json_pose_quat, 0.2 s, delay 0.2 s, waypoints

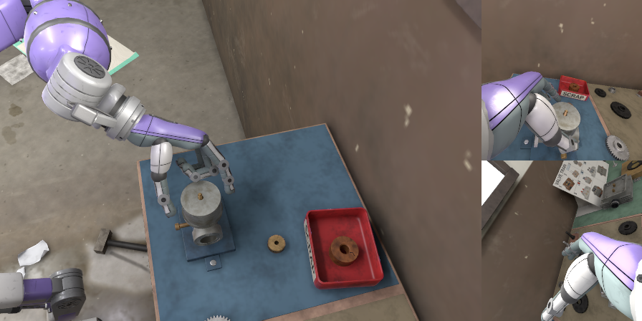R 467 -353 270, 88 37 -29, 26 -90 -36, 96, tips 15 -12 123, 21 106 124, 4 106 125, -13 107 122. L 491 -10 109, 9 -72 -68, -99 -13 0, 51, tips 15 -1 124, 15 -92 126, 6 -43 74, -10 -40 66. Camera 471 -280 611, 16 52 -84, 96 -28 1
{"right": {"position": [0.467, -0.353, 0.270], "rotation": [0.228, -0.804, -0.004, -0.549], "gripper": 0.096, "thumb": [0.015, -0.012, 0.123], "index": [0.021, 0.106, 0.124], "middle": [0.004, 0.106, 0.125], "ring": [-0.013, 0.107, 0.122]}, "left": {"position": [0.491, -0.010, 0.109], "rotation": [0.262, 0.689, -0.606, 0.299], "gripper": 0.051, "thumb": [0.015, -0.001, 0.124], "index": [0.015, -0.092, 0.126], "middle": [0.006, -0.043, 0.074], "ring": [-0.010, -0.040, 0.066]}}

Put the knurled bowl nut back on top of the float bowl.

{"right": {"position": [0.468, -0.353, 0.270]}, "left": {"position": [0.487, 0.020, 0.130], "rotation": [0.262, 0.690, -0.604, 0.299], "gripper": 0.050, "index": [0.015, -0.092, 0.125], "middle": [0.006, -0.044, 0.074]}}
